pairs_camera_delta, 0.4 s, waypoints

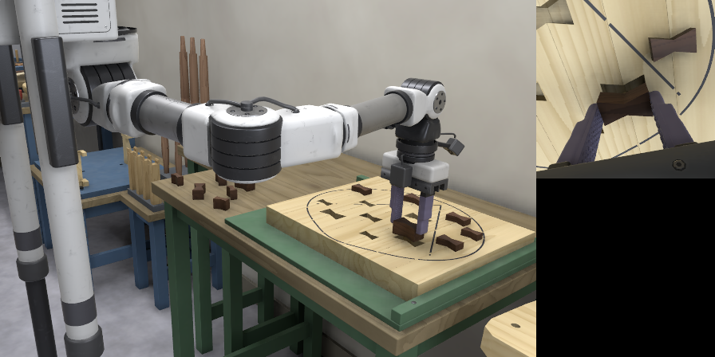R 255 78 989, -1 95 32, 59 27 -76, 49. Base. Camera 485, 0 -95 -33

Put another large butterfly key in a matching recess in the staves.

position x=+3 y=+12 z=+7 rotation rx=-0.1 ry=+0.4 rz=-0.1 grip=-9 | base forward=+0 left=+0 turn_left=+0.0
